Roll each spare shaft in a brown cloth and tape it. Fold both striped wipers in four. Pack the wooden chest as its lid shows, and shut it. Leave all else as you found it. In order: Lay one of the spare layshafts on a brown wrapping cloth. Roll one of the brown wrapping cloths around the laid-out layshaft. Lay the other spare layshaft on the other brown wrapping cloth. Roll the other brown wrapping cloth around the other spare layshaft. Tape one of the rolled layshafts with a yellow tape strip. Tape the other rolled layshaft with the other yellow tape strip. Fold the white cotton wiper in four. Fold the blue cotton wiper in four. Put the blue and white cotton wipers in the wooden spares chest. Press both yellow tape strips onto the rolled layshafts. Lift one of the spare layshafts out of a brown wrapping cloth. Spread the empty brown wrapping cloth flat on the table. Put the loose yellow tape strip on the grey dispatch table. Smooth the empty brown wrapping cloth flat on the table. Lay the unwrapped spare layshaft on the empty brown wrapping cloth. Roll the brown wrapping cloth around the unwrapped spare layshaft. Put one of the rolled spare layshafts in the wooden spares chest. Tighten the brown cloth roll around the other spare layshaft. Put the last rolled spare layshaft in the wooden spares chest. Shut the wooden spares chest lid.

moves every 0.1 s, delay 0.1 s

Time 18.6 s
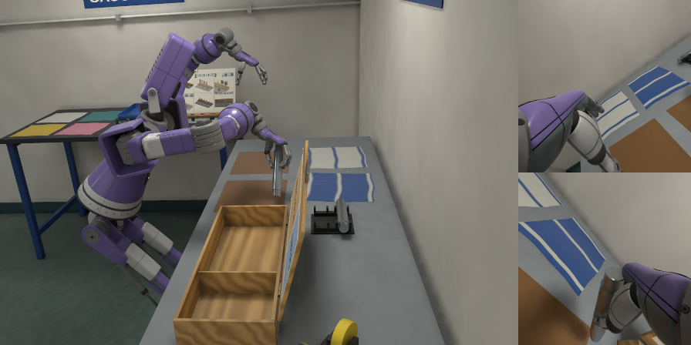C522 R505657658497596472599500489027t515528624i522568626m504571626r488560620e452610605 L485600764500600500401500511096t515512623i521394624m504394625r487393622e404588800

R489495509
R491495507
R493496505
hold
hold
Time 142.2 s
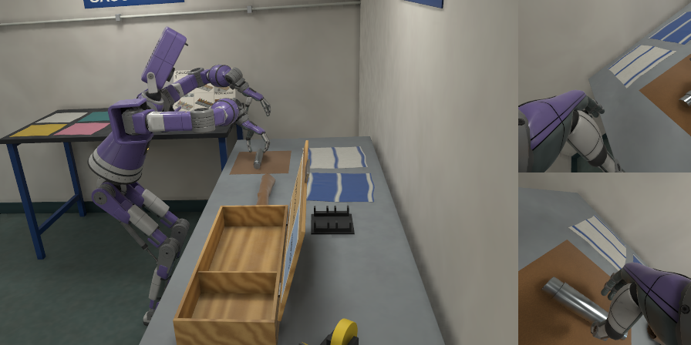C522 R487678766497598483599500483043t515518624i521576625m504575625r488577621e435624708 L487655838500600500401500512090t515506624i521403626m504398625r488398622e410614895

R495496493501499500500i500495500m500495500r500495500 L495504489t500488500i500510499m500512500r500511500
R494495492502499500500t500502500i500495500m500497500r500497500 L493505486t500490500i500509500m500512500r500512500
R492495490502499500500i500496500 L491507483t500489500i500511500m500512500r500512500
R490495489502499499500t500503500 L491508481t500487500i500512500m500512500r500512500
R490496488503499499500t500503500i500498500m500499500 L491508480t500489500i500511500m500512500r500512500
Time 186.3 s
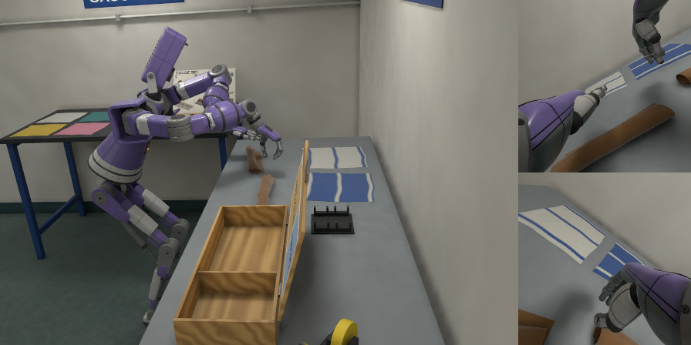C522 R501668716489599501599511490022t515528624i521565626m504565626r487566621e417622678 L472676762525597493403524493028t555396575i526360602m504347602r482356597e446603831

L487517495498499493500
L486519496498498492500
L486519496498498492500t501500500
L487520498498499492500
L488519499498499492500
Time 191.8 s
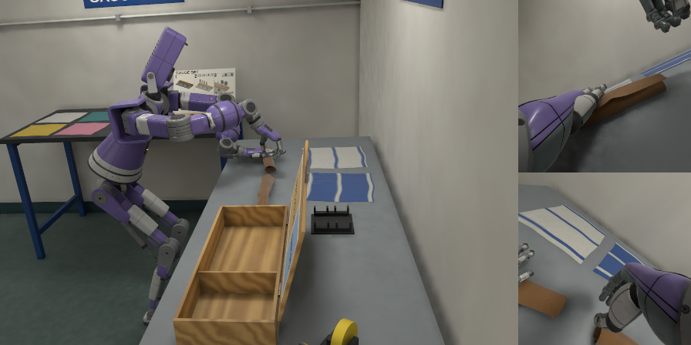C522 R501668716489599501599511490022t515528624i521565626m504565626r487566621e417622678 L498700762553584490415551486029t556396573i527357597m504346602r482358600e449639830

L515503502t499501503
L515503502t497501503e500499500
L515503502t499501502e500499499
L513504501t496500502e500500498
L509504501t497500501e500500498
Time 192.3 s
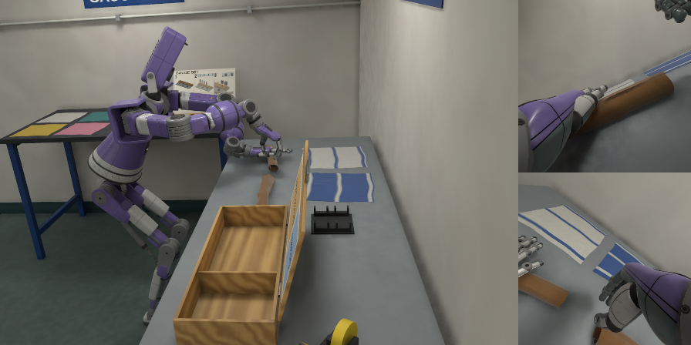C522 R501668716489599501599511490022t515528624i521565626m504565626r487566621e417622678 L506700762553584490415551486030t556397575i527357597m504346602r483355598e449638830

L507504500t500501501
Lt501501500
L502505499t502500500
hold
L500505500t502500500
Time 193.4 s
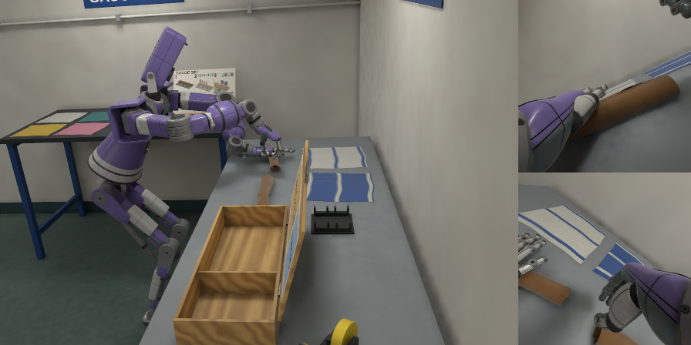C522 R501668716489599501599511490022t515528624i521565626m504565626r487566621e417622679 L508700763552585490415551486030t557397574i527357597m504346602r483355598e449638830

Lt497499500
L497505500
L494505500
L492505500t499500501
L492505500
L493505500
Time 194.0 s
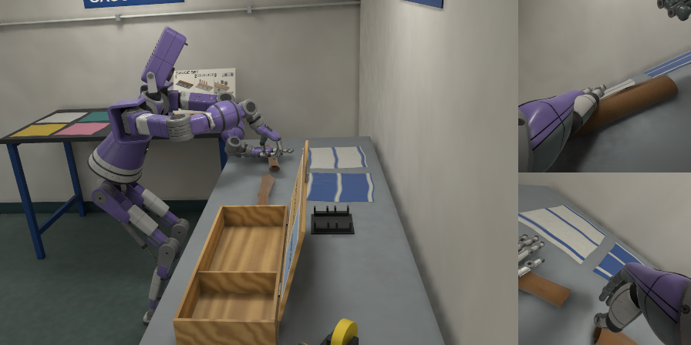C522 R501668716489599501599511490022t515528624i521565626m504565626r487566621e417622678 L506700762552584489415551486029t555395574i527357597m504346602r483355598e449638830

L493504500t500501501
L495504500
hold
hold
L500500500
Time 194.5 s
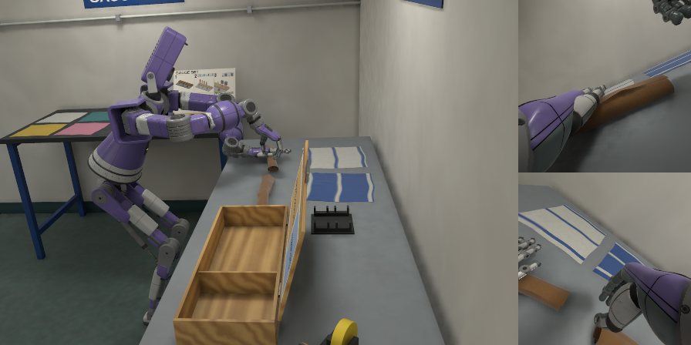C522 R501668716489599501599511490022t515528624i521565626m504565626r487566621e417622679 L504700762553584490415551486029t554395574i527357597m504346602r483355598e449639831

L499495500t501501502
L500487500e502487500
L500479500t501500500
L499473502501501503500
L498471505502503505500t501500499
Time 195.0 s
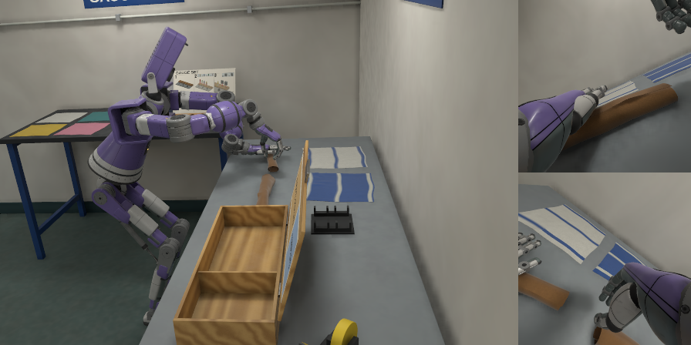C522 R501668716489599501599511490022t515528624i521565626m504565626r487566621e417622678 L503694762552585490415550486030t556397575i527357597m504346602r483355598e450633832

L496471510503503506500t501500499
L494473513503503507500t499500500e499475519
L493474516503503507500e497473523
L492476517502503506500e495475525
L491477518502503506500
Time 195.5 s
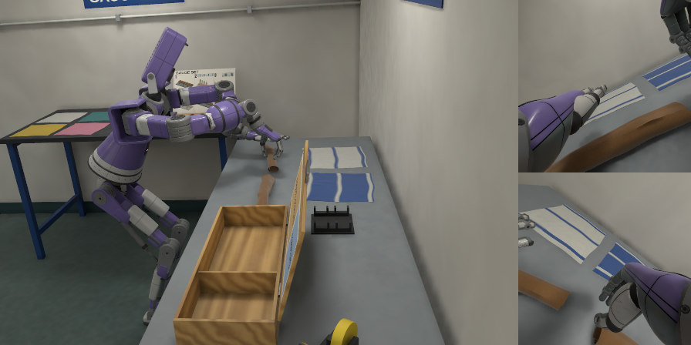C522 R501668716489599501599511490022t515528624i521565626m504565626r487566621e417623678 L501681767542590491409542492030t556396575i527357597m504346602r483355598e449623841

L491478519503503507500
L491479519503503508500
L492476519503503508500
L491478520503503508500
L491478520503503508500
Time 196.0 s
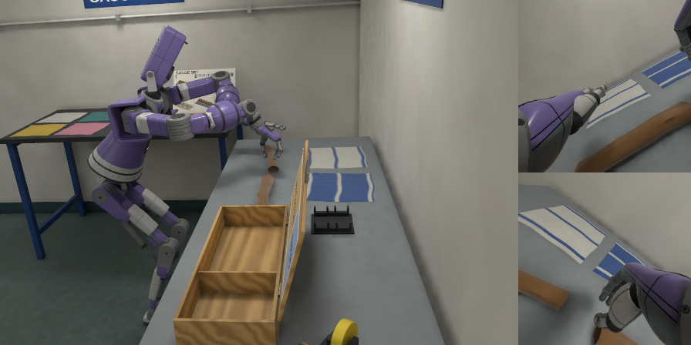C522 R501668716489599501599511490022t515528624i521565626m504565626r487566621e417621679 L495670777531595492405531499030t555396575i527357597m504346602r483355598e445613853

L491480520503503508500e488484520
L491481520503503508500e487484520
L490481522503503509500e486486520
L491480522503502508500
L491483523503502508500
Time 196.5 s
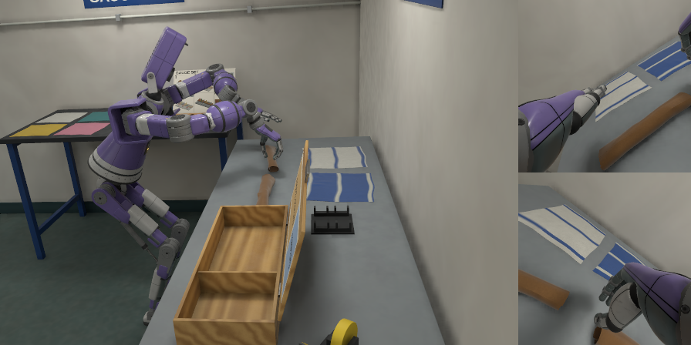C522 R501668716489599501599511490022t515528624i521565626m504565626r487566621e417622678 L489658789515599496401515506030t555396575i527357597m504346602r483355598e436604866

L491484522503503508500
L491486521503503507500
L492489519502502506500
L493492515502501505500
L496494510501501504500
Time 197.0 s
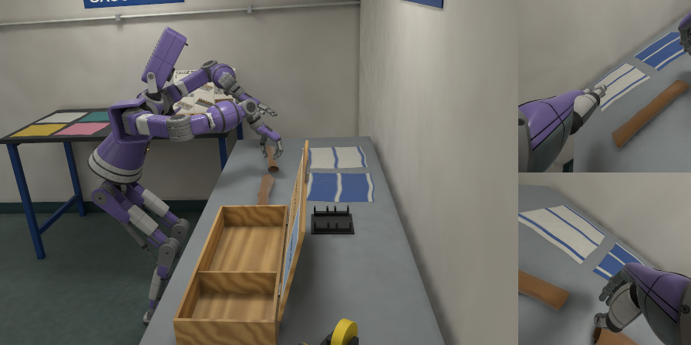C522 R501668716489599501599511490022t515528624i521565626m504565626r487566621e417622678 L483652798503600499401504510030t555396575i527357597m504346602r483355598e431602873

L498497505
hold
hold
hold
R497496501500501500500t500494500i500505500m500505500r500505500 L498499501501500501500
R494492501500502501500i500506500m500506500r500506500 L495498504501500502500
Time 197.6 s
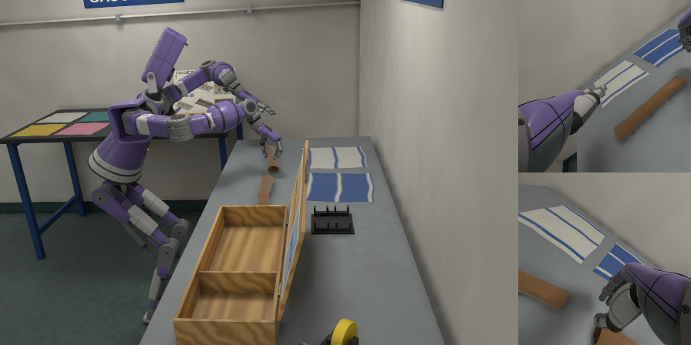C522 R501668716489599501599511490022t515528624i521565626m504565626r487566621e417622678 L482650801500600500401500511030t555396575i527357597m504346602r483355598e429602875

R490486502501503502500 L491495507501500503500
R487483502501503504500 L487494510501500504500e492495507
R483479503501504505500 L484493512501500506500
R479477503501505505500 L483492513501500507500
R477477504502506505500 L483491513501500507500e495507510
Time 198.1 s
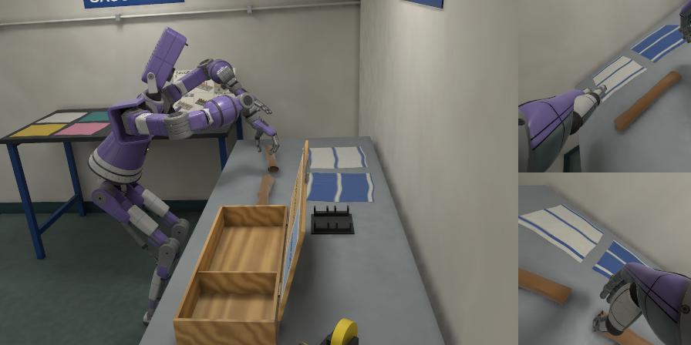C522 R495661717485599502598515485034t515523624i521571626m504571626r487572621e416619677 L476648805494600501401494511030t555396575i527357597m504346602r483355598e426601878

R477479504502505505500 L482492513501500507500
R476480504501506506500 L482493514501500507500
R475482504501506507500 L483492514501500506500
R474482503502507507500e493488497 L482491514502500507500
R473484503503508507500e492489496 L482491514502500507500e495505507
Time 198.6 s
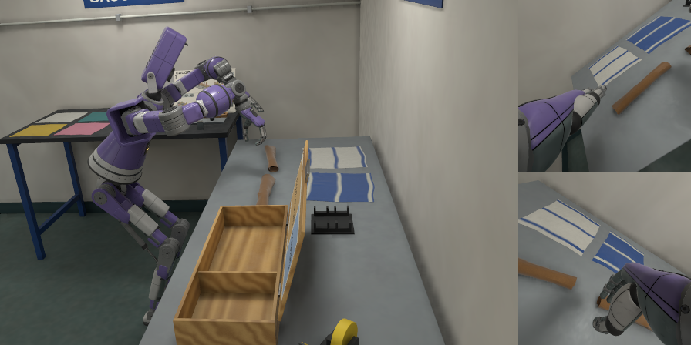C522 R482650718476597507594525475034t515523624i521571626m504571626r487572621e413613675 L467643811482598502402482511030t555396575i527357597m504346602r483355598e422602883

R472485503504509508500e493490497 L482492513501500507500
R472487504503508508500 L483493514501500507500
R474488504503507507500 L484492512501500506500
R478491503502506506500 L486494510502500506500
R483494502502505505500 L490495507
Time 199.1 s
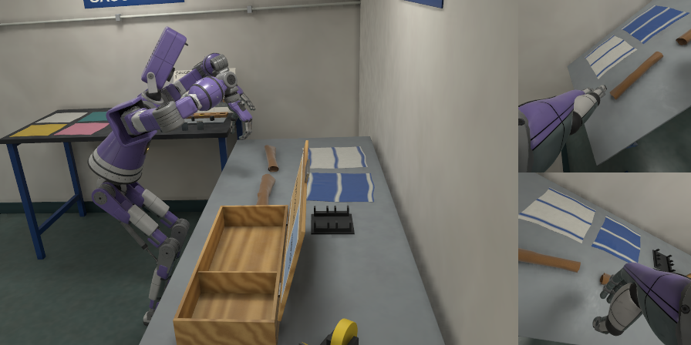C522 R468642720466593515585537463034t515523624i521571626m504571626r487572621e408609673 L457639818471596503405471510030t555396575i527357597m504346602r483355598e418604887

R488496502 L493496506501500503500
R493498501501502502500
hold
hold
hold
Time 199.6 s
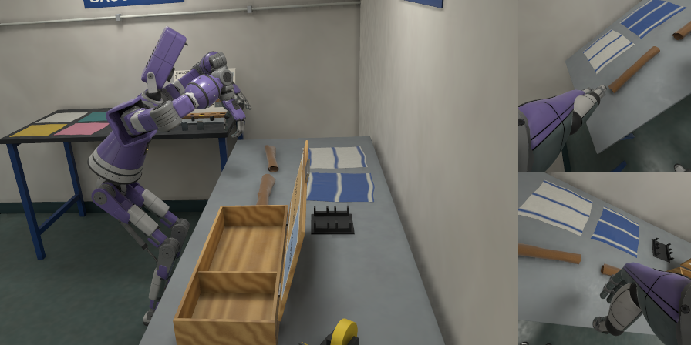C522 R462640720462591519581542460034t515523624i521571626m504571626r487572621e407609672 L453637820466594504406466510030t555396575i527357597m504346602r483355598e417604888

hold
B500499500
B501497500
B501496500
B501495500
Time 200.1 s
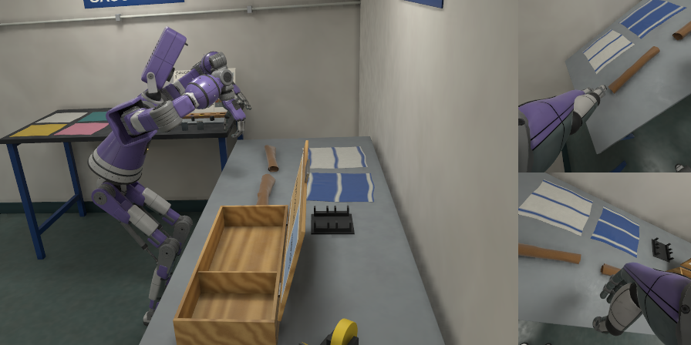C522 R462640719462591519581542460034t515523624i521571626m504571626r487572621e407609671 L453637819466594504406466510030t555396575i527357597m504346602r483355598e417604887

B501493500
B501492500
B502491500
B502489500
B502488501
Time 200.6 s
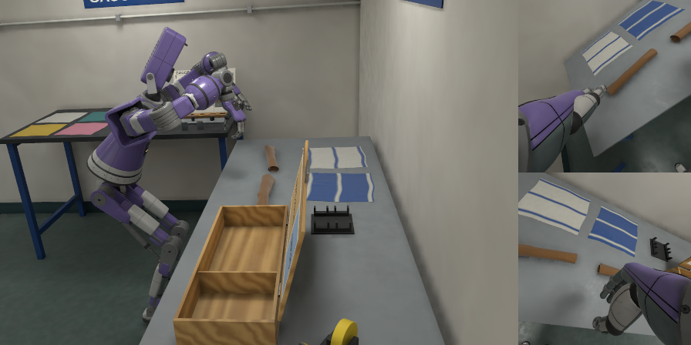C522 R462640716462591519581542460034t515523624i521571626m504571626r487572621e407609668 L453637816466594504406466510030t555396575i527357597m504346602r483355598e417604884

B502487501
B502486500
B502484500
B503483500
B503482500
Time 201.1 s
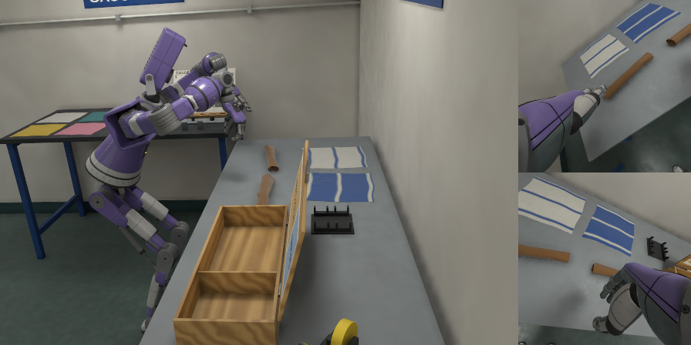C522 R463640708462591519581542460034t515523624i521571626m504571626r487572621e408609659 L454637808466594504406466510030t555396575i527357597m504346602r483355598e417604875

B503480500
B503479500
B504478501
L500500500 B504477501
B504476501
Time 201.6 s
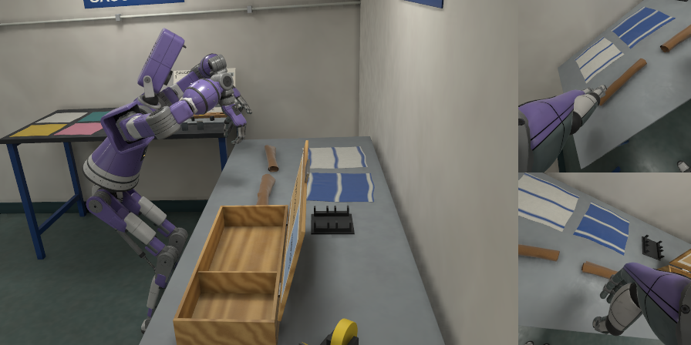C522 R463640698462591519581542460034t515523624i521571626m504571626r487572621e408609651 L454637798466594504406466510030t555396575i527357597m504346602r483355598e418604866

B504475500
B505474500
B505472500
B505471500
B504471500
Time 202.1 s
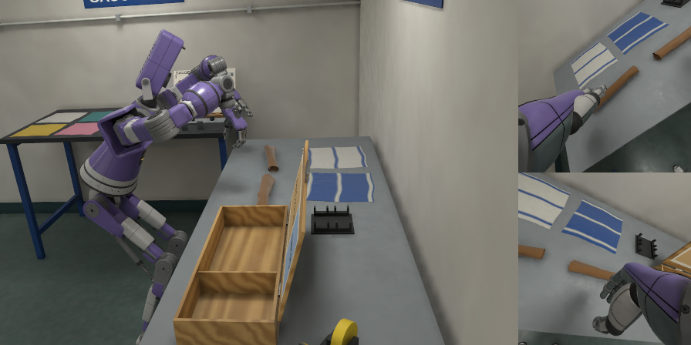C522 R464640683462591519581542460034t515523624i521571626m504571626r487572621e410609634 L455638783466594504406466510030t555396575i527357597m504346602r483355598e419604850

B505469501
B505468501
B506468501
B506467500
B506466500
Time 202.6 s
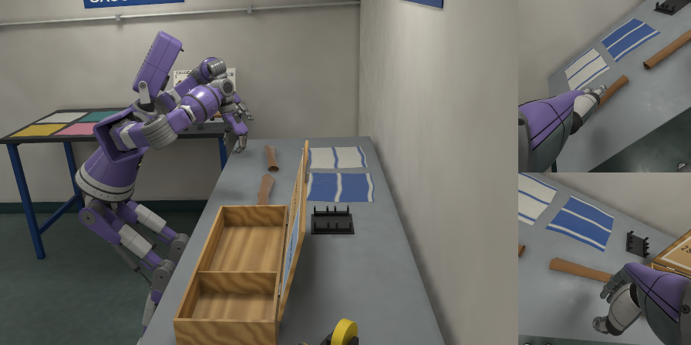C522 R465640667462591519581542460034t515523624i521571626m504571626r487572621e411609618 L456637767466594504406466510030t555396575i527357597m504346602r483355598e419604834

B505464500
B505463501
B506463501
B507463501
B507463500
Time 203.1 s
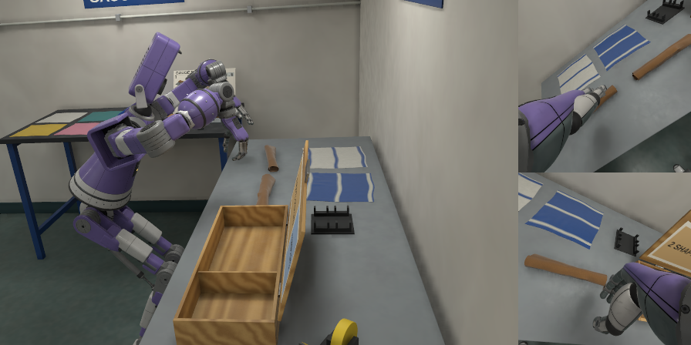C522 R466640648462591519581542460034t515523624i521571626m504571626r487572621e412609599 L457637748466594504406466509030t555396575i527357597m504346602r483355598e420604815

B506462500
B506460501
B506460501
B507459501
B507459500
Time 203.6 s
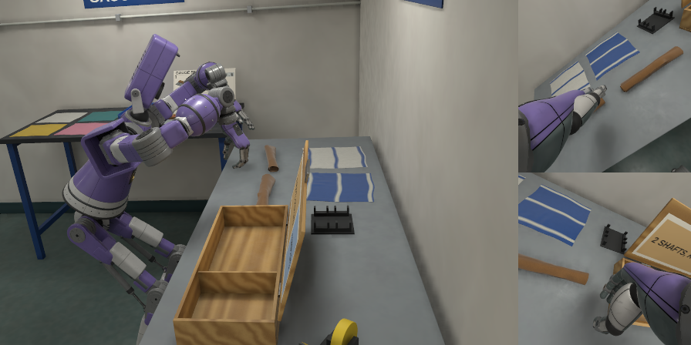C522 R467640629462591519582542460034t515523624i521571626m504571626r487572621e413609583 L458637729466594504406466509030t555396575i527357597m504346602r483355598e421604799

B507458501
B507458501
B507458501
B507457500
B507457500
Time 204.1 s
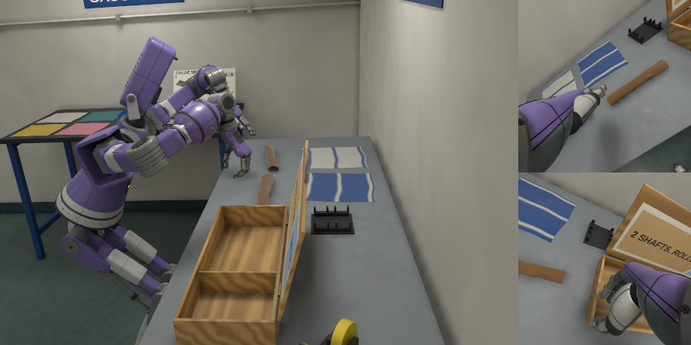C522 R469640606462591519582542461034t515523624i521571626m504571626r487572621e415609557 L459637706466594504406466509030t555396575i527357597m504346602r483355598e422604772

B507457501
B507457501
B507457501
B507456500
B507456501
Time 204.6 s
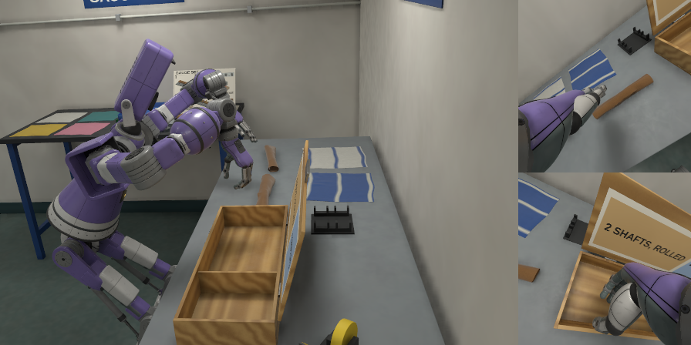C522 R471640586462591518582542461034t515523624i521571626m504571626r487572621e416609539 L460638686466594504406466509030t555396575i527357597m504346602r483355598e423604755

B507457501
B508456501
B508456500
B507456500
B507456501
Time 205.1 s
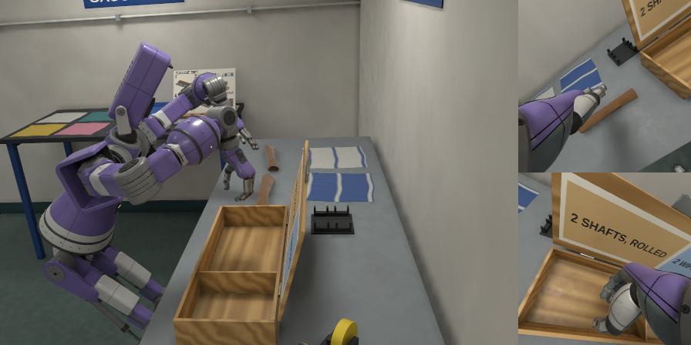C522 R472640563462591518582542461034t515523624i521571626m504571626r487572621e418609516 L462638663466594504406466509030t555396575i527357597m504346602r483355598e424604732

B507457501
B507456501
B507456500
B507458500
B507458501
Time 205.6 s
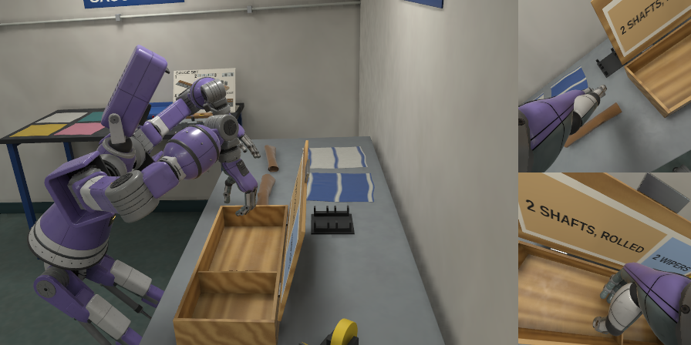C522 R474640540462591518582542461034t515523624i521571626m504571626r487572621e420609493 L463637640466594504406466508030t555396575i527357597m504346602r483355598e426604709

B507458501
B507458501
B507458500
B507459501
B507460501
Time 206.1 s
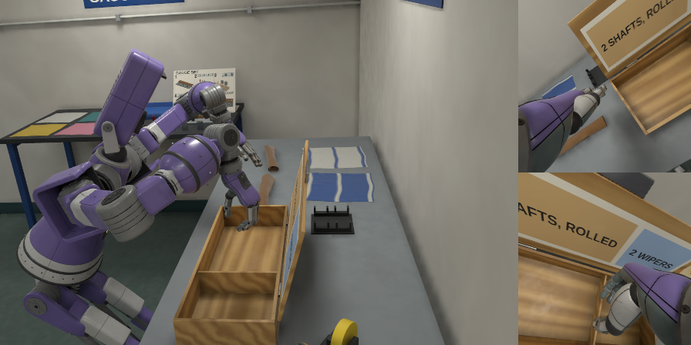C522 R476640517462591518582542461034t515523624i521571626m504571626r487572621e422609467 L465637617466594504406466508030t555396575i527357597m504346602r483355598e427604683

B506461501
B506461500
B506461500
B506461500
B506463501
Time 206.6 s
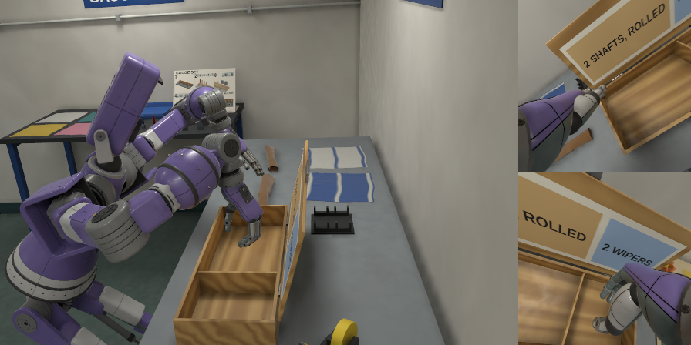C522 R477640498462591518582542462034t515523624i521571626m504571626r487572621e423609451 L466637598466594504406466508030t555396575i527357597m504346602r483355598e428604667

B506464501
B506465501
B506465500
B506467500
B505468500
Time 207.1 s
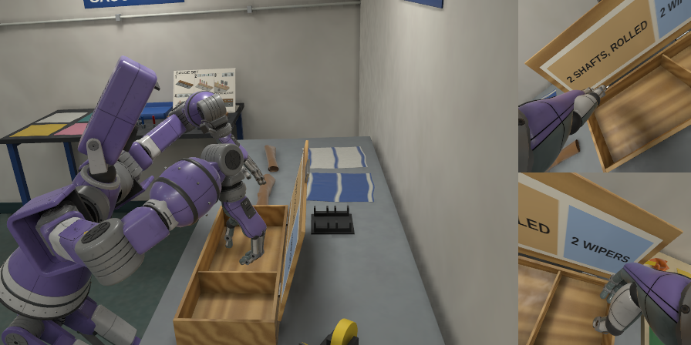C522 R479640480462591518582542462034t515523624i521571626m504571626r487572621e425609432 L467637580466594504406466508030t555396575i527357597m504346602r483355598e429604648

B505469501
B505468501
B505469501
B505471500
B505472500
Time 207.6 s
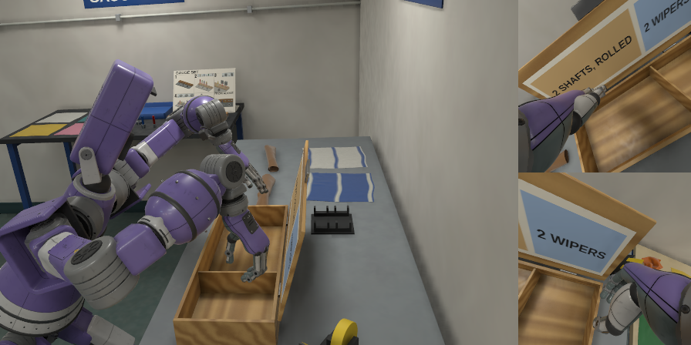C522 R480640464462591518582542462034t515523624i521571626m504571626r487572621e426609416 L468637564466594504406466508030t555396575i527357597m504346602r483355598e430604632

B505473500
B504474501
B504475501
B504476500
B504478500
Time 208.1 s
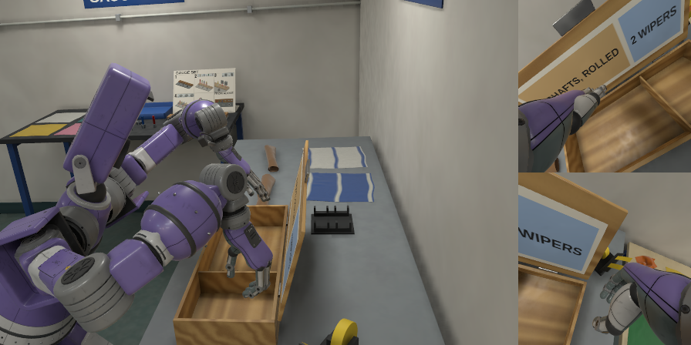C522 R481640451462591518582542462034t515523624i521571626m504571626r487572621e428609402 L469637550466594504406466507030t555396575i527357597m504346602r483355598e431604618

B503478500
B503480501
B503481500
B503482500
B503484500
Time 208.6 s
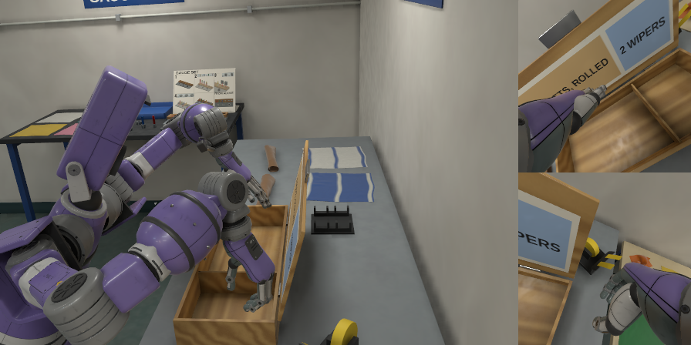C522 R482640440462591518582542462034t515523624i521571626m504571626r487572621e429609391 L470637540466594503406466507030t555396575i527357597m504346602r483355598e432604607

B503485501
B502486500
B502487500
B502489500
B502490500
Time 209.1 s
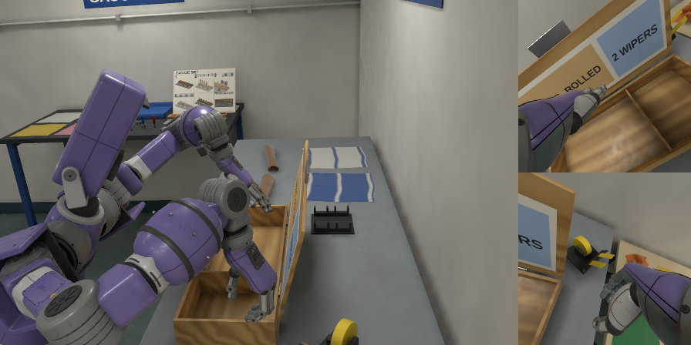C522 R483640433462591518582542462034t515523624i521571626m504571626r487572621e429609383 L471637532466594503406466507030t555396575i527357597m504346602r483355598e433604599

B501491500
B501493500
B501494500
B501496500
B500497500
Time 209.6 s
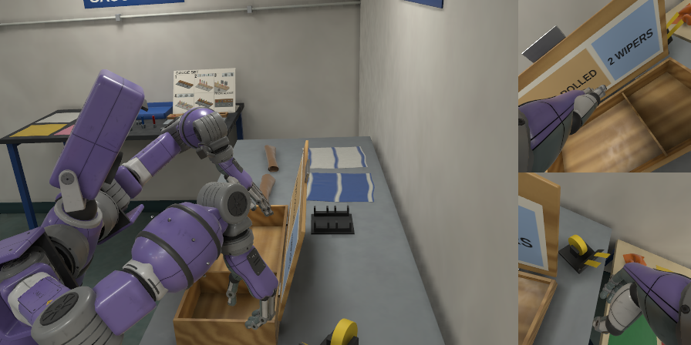C522 R483640429462591518582542462034t515523624i521571626m504571626r487572621e430609379 L471637528466594503406466507030t555396575i527357597m504346602r483355598e433604595

hold
hold
hold
hold
hold
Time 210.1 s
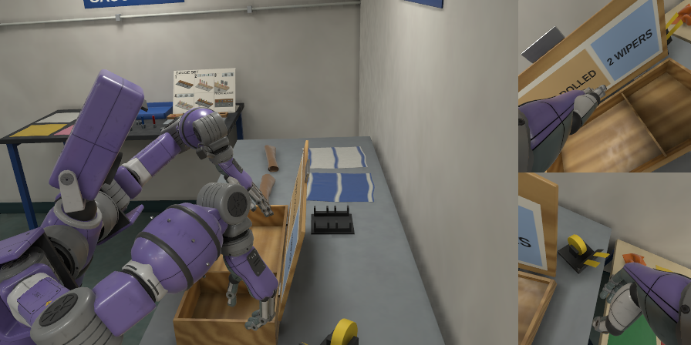C522 R483640428462591518582542462034t515523624i521571626m504571626r487572621e430609378 L471637528466594503406466507030t555396575i527357597m504346602r483355598e433604594

hold
R500500498500503500500t500501500i500499500m500499500r500496500
R501500495501506501500t501508499i500495499m500497499
R502500492502509501500t500502500i500497500r500499500
R503501490502512501500t500506499i500496499m500497499r500499500
R504501489502515502500t501514496i500492498m500495499
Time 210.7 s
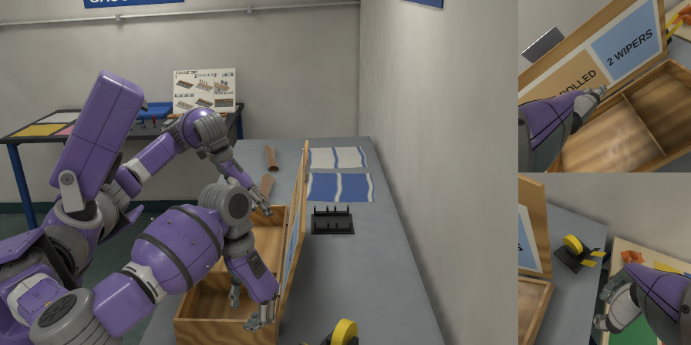C522 R484640426463590523578544455027t516527624i521568625m504569625r487569621e429609377 L471637528466594503406466507030t555396575i527357597m504346602r483355598e433604594

R504501488502518502500t500501500i500499500m500500501
R505501488503519502500t500506499i500496500m500498500
R505502489503518502500t499491503i500504502m500501501e497496499
R505502490503518502500i500503501e497492500
R505501491502519502500e497493500
